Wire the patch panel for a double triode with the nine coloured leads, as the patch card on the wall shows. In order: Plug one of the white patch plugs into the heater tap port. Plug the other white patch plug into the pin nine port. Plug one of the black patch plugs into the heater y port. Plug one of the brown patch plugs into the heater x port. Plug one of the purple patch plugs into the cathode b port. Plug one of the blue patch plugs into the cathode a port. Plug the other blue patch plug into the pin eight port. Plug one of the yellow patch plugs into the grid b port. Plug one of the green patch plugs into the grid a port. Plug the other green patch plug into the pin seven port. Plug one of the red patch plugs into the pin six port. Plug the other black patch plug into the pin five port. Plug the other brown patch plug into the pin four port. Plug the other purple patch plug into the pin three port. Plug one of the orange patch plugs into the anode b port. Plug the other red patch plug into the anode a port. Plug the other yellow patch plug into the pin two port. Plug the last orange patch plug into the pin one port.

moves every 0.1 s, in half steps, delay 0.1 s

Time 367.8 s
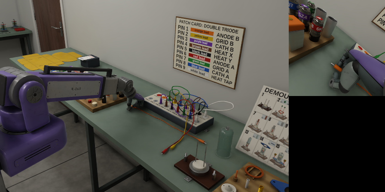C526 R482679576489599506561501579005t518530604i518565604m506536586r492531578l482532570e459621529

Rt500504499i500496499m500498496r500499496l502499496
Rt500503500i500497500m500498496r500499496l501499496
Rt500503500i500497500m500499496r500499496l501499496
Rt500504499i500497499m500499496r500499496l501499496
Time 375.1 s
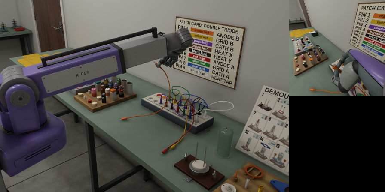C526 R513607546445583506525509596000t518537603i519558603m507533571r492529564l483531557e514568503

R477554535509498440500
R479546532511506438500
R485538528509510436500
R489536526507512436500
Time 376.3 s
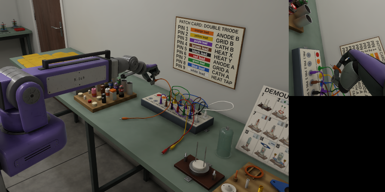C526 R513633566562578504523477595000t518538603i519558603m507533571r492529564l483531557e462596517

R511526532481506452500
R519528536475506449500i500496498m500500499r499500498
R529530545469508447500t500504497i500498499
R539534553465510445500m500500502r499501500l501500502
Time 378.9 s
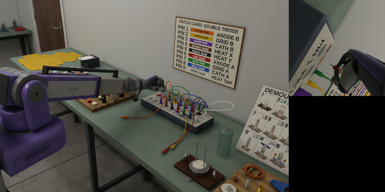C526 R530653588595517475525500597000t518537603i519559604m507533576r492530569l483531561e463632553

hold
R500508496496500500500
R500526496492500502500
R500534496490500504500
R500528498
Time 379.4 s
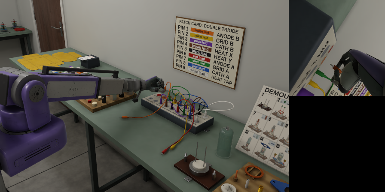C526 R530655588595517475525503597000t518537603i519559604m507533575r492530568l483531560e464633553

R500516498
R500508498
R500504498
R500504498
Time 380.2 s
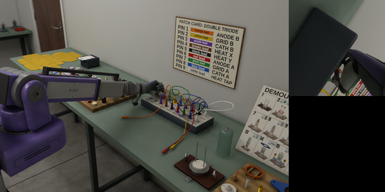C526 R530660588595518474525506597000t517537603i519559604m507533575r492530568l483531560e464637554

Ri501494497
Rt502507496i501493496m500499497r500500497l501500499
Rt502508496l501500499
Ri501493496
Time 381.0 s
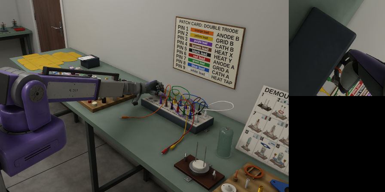C526 R530660588595518474525506597000t518538603i519558604m507532570r492529564l483530557e464637554

R500474498t501504498i501497499
R500472498m500500502r500501500l501500502
R500474496
R500478496m500501503r500500501l501500503
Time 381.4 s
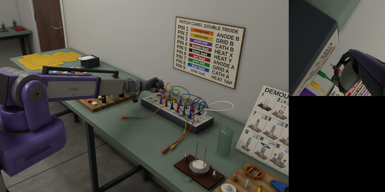C526 R530655588595518474525506597000t518538604i519559604m507532571r492529564l483530557e464633554

R500486498
hold
hold
hold
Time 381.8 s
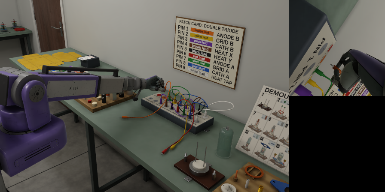C526 R530653588595518474525506597000t518538604i519559604m507533573r492529566l483530559e464631554

R504516496
R506530498
R506530498
R502520498
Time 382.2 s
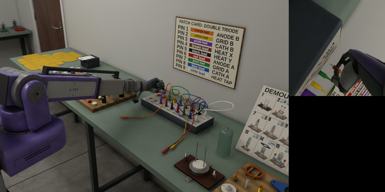C526 R531657588595518474525506597000t518538604i519559604m507533573r492529566l483530559e464634554

R500512498
R498508498
R498504498
R500504498
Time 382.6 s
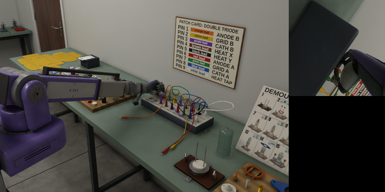C526 R531660588595518474525506597000t518538604i519559604m507533573r492529566l483530559e465637554

hold
hold
hold
hold
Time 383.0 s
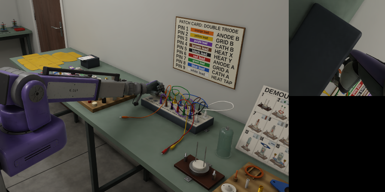C526 R531661588595518474525506597000t518538604i519559604m507533573r492529566l483530559e465637554

hold
R498500498t501508495i501493496m500500502r499500500l501501502
R496500498t501513492i502489493m500500501
R494500498t501515490i502487491m500500499r499500498l501501500
R494500496t502517488i502484489m500499497r500500497
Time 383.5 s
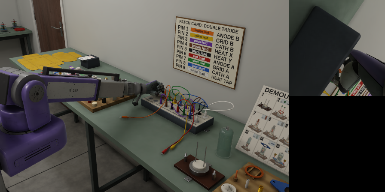C526 R530661588595518474525506597000t518538604i522558604m507533574r492529567l483531560e464637554

R496504496500500502500t503520485i501482487r500500496l501500498
R498506496502500504500t504522482i503481486m500500497
R500506496502500506500t504525478i504479484
R502508498502500508500t505527475i506478481
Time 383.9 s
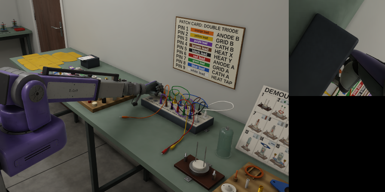C526 R529662588595519474525506597000t518539604i519557603m507533571r492529564l483531557e464638554

R502508498502500508500t505528473i506477480
R500510498502500508500t504526476i505479483
R500512498502500506500t505527473i506477480
R502512498
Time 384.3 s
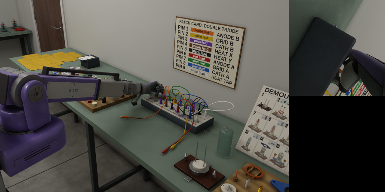C526 R529663588594525475525506597000t517539604i519557603m507533570r492529564l483531557e464637554

R502514498500500502500t506527473
R502512498
hold
hold
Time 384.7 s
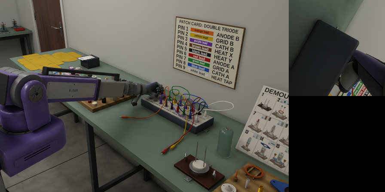C526 R529664588593526475525506597000t517539604i519557603m507533570r492529564l483531557e465637554

R502506498t503516488i503487491r500500499
R502502498t501500500i500499500r500500501l500500501
Rt500499500i500501500r499500500l499500500
Rr499500500l501500500
Rt500499500i500501500r500500499l501500500
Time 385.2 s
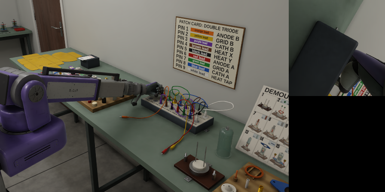C526 R529664588593526475525506597000t517537604i519558603m507533570r492529565l482531557e464637554

Ri500501500l501500500
Rt500495500i499505501m500500501r501500500l500500501
Rt500491500i498508502m500502505r500500505l500500502
Rt501490500i498509502m499501510r499499506l500501509
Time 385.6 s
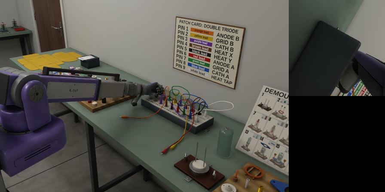C526 R530665588593526474525506597000t517535604i519562603m507533571r493529565l482531557e465637554

Rt501496500i499504501m499502512r499501509l500500506
Rr499501505l500501506
R498494498i500498500m500501503r500501503
R488480502m500501503r500502504l500502506
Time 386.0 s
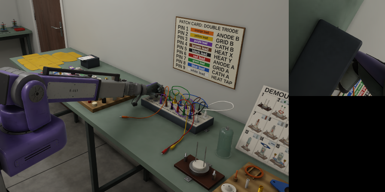C526 R530665588593526474525506597008t518528604i518568605m506535583r492530573l482531565e465637554

R478462502i500499500m500501503r500501503l500501502
R464438487498496504500r500501503l500501502
R457420465492490508500m500501503l500500502
R459416435484484516500l500500503
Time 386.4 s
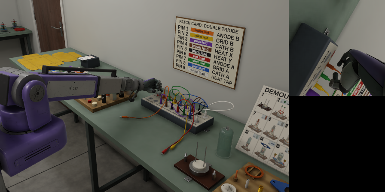C526 R524656587593527476523508597007t518529604i518567605m507536585r492531577l482532568e461631553

R468424409476482521500
R478436389469480525500
R485446382465476529500
R493458376461474535500
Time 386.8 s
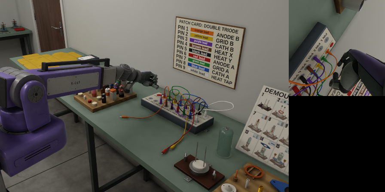C526 R518642569591537482507528596007t518529604i518567605m507536587r492531578l482532570e458610535

R497468376459470539500
R501478374459466545500
R505488374461466547500
R509498376463464551500
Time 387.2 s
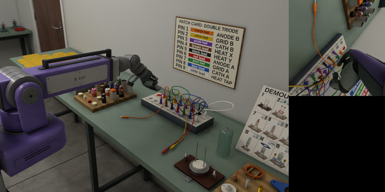C526 R517637544582557489476551583007t518529604i518567605m507536587r492531578l482532570e465592514

R511508376465464553500
R517518376469466559500
R523528376471468563500
R531538381476472567500
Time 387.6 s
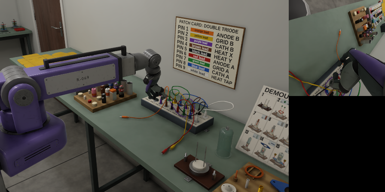C526 R518640520558581491439551560007t518529604i518567605m507536587r492531578l482532570e483585499

R535550389482476568500
R538564397487480566500
R540572407489484562500
R538568429493490550500
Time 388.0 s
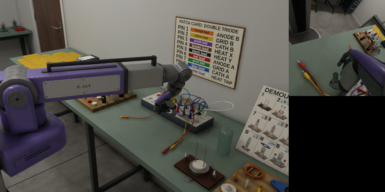C526 R524651499520597489413523543007t518529604i518567605m507536587r492531578l482532570e512592488

R529556453495494534500
R517534476496498518500
R506512490
hold
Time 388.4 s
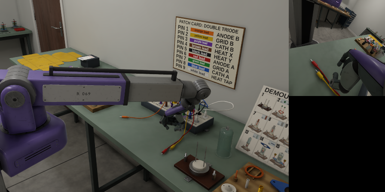C526 R528661491500599487408505539007t518529604i518567605m507536587r492531578l482532570e531606483

hold
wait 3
R498500502
hold
hold
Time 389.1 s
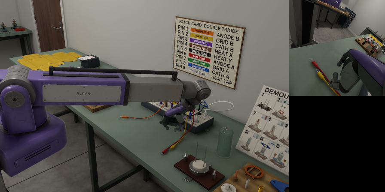C526 R528661491500599486408506539007t518529604i518567605m507536587r492531578l482532570e531607483

hold
R490506484502508494500
R481514468504516484500
R469520451507528470500
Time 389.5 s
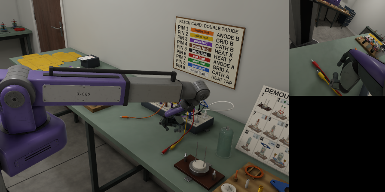C526 R527662489502599487410508542007t518529604i518567605m507536587r492531578l482532570e530607482

R463526443509534466500
R465538439502528496500
R475548447497516530500
R491552468497506536500
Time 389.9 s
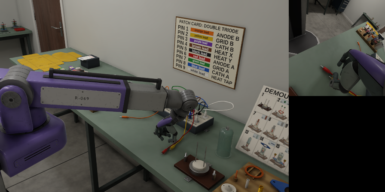C526 R521669478510599489421515559007t518529604i518567605m507536587r492531578l482532570e515609467

R498548486498502520500
R498536496
R498522500
R498512500
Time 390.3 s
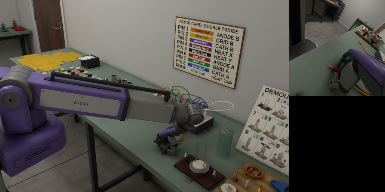C526 R520678475497599487421505561007t518529604i518567605m507536587r492531578l482532570e522620463

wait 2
R500504498t500501500i500499501
R500506498t500503499i500498500m500500499r500500499
R500506498500500500500t500505498i500496499m500498496r500499496l501499497
R502506498t500506498i501495499l502499496
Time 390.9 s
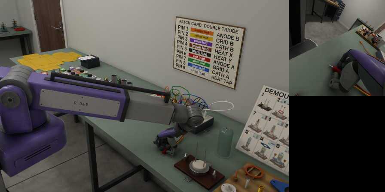C526 R519679475497599487421505561006t518530604i518565604m507536587r492531578l482532570e522621464

Rm500498496r500499496
Rt500504499i500497500m500498496r500499496l502500496
Rt500503499i500498500m500498496r500499496l501499496
Rt500503499i500497500m500499496r500499496l501499496
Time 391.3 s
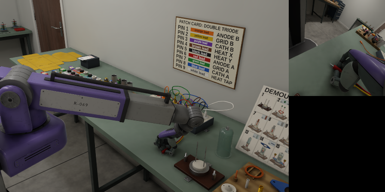C526 R520679475497599487421505561000t518535602i519560602m507534582r492530574l483531566e522622463

Rt500504499m500499496r500499496l501499496
R500500500i501496499m500499496r500499496
Rt501504499m500499496r500499496l500500497
R500498500t501504499i501495499m500499496r500499496
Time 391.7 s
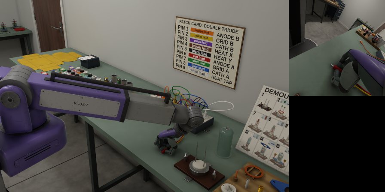C526 R520679475497599487421505561000t517537602i519559602m507532577r492529570l484530560e522622463

R500494500i500496499m500500496r500500496
R500490500l500501499
R500484500t500506498i501494497m500501498r500500497
R500476500
